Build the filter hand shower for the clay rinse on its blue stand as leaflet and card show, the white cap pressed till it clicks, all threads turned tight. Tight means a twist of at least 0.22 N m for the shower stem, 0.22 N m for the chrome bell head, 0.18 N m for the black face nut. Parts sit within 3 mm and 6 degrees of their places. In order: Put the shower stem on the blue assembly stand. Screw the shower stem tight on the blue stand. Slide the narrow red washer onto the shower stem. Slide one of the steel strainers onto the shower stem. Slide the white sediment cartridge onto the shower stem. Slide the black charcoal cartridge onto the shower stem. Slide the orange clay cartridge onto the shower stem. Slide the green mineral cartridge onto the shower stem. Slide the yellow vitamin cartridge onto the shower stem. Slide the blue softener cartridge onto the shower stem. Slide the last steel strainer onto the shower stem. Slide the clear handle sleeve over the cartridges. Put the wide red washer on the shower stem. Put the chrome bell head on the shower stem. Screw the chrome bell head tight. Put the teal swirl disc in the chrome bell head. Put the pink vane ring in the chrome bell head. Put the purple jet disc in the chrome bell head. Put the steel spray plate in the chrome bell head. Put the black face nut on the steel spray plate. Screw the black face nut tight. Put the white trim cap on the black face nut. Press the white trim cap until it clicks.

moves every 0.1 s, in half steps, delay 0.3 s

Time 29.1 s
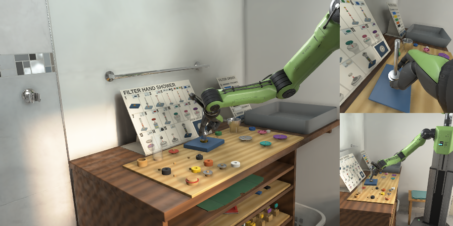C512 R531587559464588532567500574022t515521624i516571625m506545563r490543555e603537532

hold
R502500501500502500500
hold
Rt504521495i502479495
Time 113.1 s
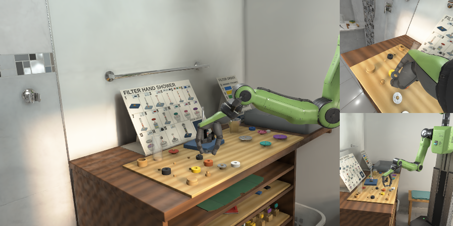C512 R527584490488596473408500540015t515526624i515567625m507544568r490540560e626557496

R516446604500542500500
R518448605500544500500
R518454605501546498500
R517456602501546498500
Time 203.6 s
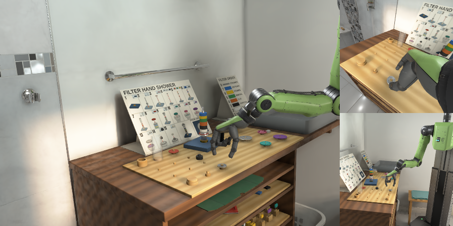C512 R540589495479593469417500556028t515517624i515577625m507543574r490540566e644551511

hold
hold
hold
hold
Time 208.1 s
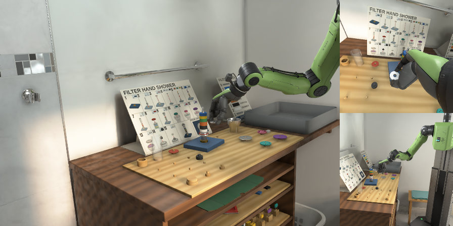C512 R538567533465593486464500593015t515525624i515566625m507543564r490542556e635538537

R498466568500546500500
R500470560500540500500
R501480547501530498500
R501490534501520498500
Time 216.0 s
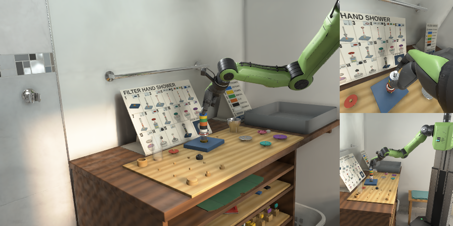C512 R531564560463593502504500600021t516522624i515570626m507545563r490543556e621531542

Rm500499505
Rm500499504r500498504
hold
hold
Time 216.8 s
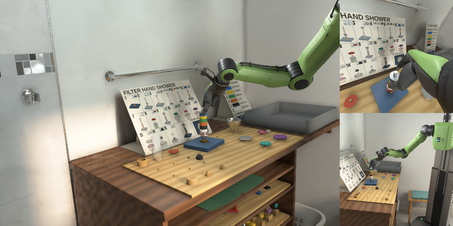C512 R531564560463593502504500600025t515519624i515575625m506543574r490540566e621531542

R410482438500454500500
R403494435500452500500
R398508430499452502500
R397516429501454503500
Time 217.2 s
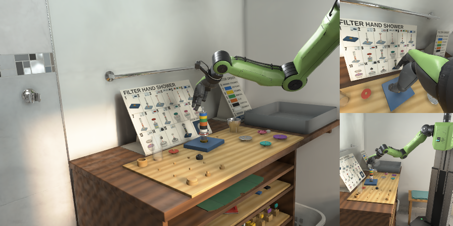C512 R519556551463593494486500599036t515512624i515582626m506543574r490540566e614531538

R398526430499458502500
R406534434499464502500
R421540443499470502500
R441542458499478502500
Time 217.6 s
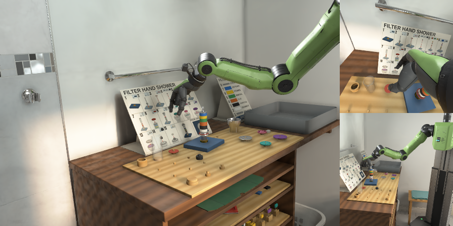C512 R499558537467593483454500589036t515512624i515582626m506543574r490540566e601531525

R463538475499486502500
R483532489500492500500
R495520497
hold
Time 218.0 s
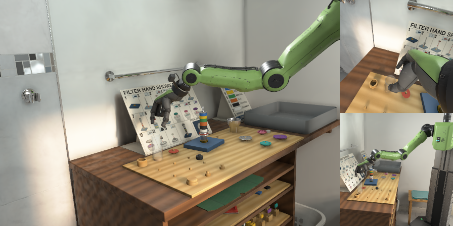C512 R483566526471593476438500578036t515512624i515582626m506543574r490540566e588526514

hold
hold
hold
R502516501
R502530501500498500500
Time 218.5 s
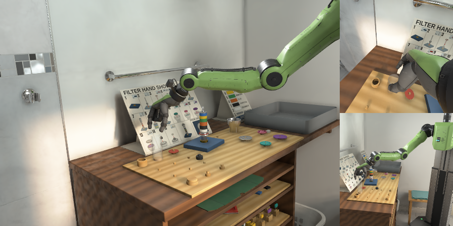C512 R482570525472593476436500577036t515512624i515582626m506543574r490540566e586525511

R502540501
R500536500499498502500
R500528500499498502500
R500518500500498500500
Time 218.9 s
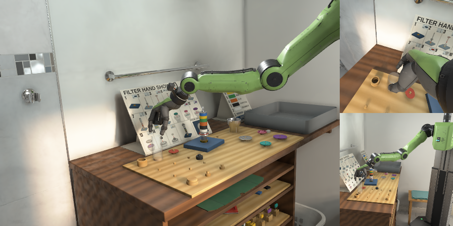C512 R482573525472593476435501576036t515512624i515582626m506543574r490540566e586525511

R500508500
hold
hold
hold
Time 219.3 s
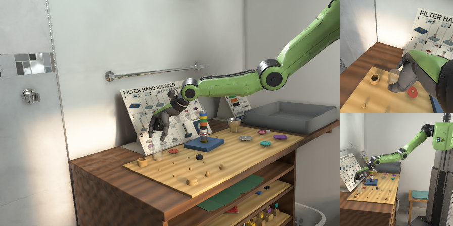C512 R482579525472593475434500575036t515512624i515582626m506543574r490540566e586525510

Rt500506500i500495500
hold
Ri500495500
Rt500504500i500495500
Rt500503500i500495500
Rt500503500i500494500
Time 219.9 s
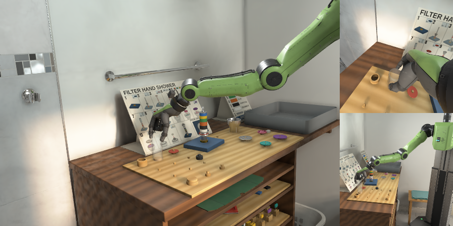C512 R482579525472593475434500575031t515516624i515579626m506543574r490540566e585525510

Rt500504500i500494500
Rt500501500i500497500
Rt500507499i501493498m500500499r500500499
Rt500512498i501487497m500500497r500500497
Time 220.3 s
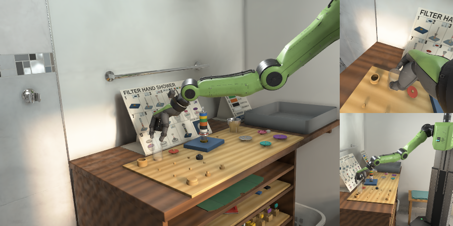C512 R482579525472593475434500575025t515519624i515574626m506543574r490540566e585525510

R500492500t501515497i502486497
R500478500500502500500t501515497i501486497m500500497r500500497
R506462501500504500500t502515497m500500497r500500497
R514450503500506500500i501485497m500500497
R525442503500508500500m500500497r500500497
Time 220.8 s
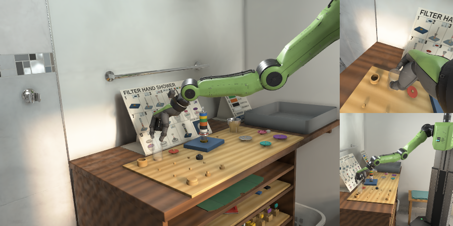C512 R482579525472593475434500575023t515520624i515572625m506544571r490540564e586525510

R536436504500510500500
R544430506500512500500t501515497m500500497r500501497
R550424507500514500500
R556420508500516500500
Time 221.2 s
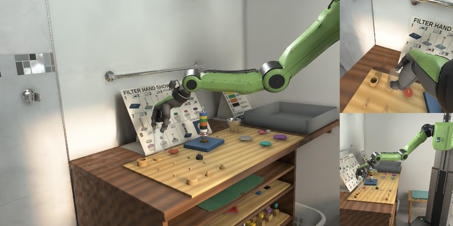C512 R485569526471593476438500578022t515520624i515572625m506544568r490540561e589527513

R563416508500518500500m500501498r500501498
R568412511500520500500
R571410510499522497500
R571414510499524497500m500501499r500502499
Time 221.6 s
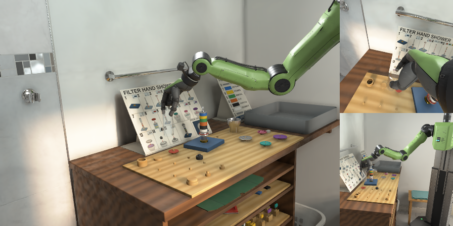C512 R495554528468593480446500584022t515520624i514572625m506544565r490541558e596531519

R564422509499522497500
R554442509501518498500
R539462506500514500500
R524482505
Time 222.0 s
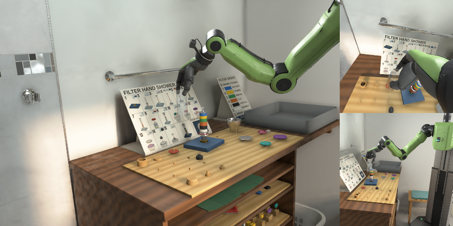C512 R510536530465593485460500591023t515520624i514572625m506545563r490542556e600530526

hold
hold
R498498499499500497500
hold
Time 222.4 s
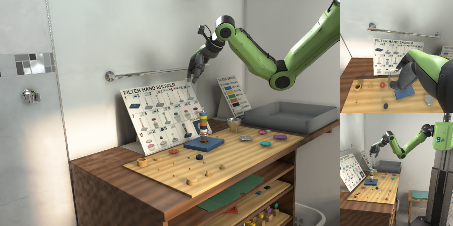C512 R518527532464592488469500595023t515520624i514572625m506545563r490544555e600528530

hold
B500500495
Rt500515497 B500500481
R502500501 B500500462
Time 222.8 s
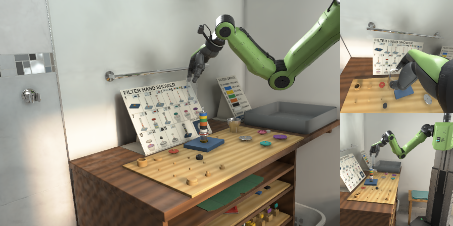C512 R518527532465593488469500595023t515520624i514572625m506545563r490544555e600528530

B500500447
R505500504499502502500 B500500443
B500500448
B500500462
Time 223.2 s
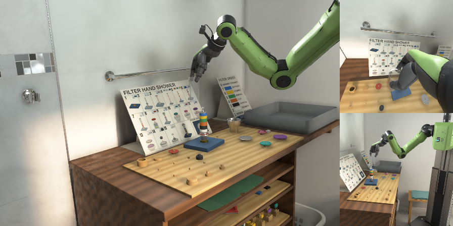C512 R523527539464593490474500597023t515520624i514572625m506545563r490544555e604528533

R497498496 B500500481
R497498496
R497500496500498500500
hold
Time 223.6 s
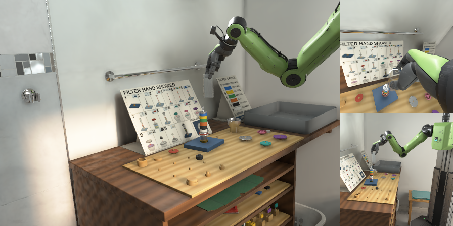C512 R538527560463593496490500599023t514521624i514572625m506545563r490544555e617528542

hold
R502498501500500500500
hold
hold
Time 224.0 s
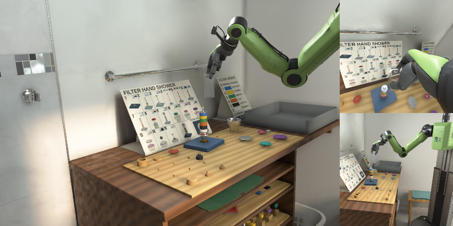C512 R538527560463593496490500599023t514520624i514572625m506545563r490544555e618528542

hold
hold
R502514501
R503530504
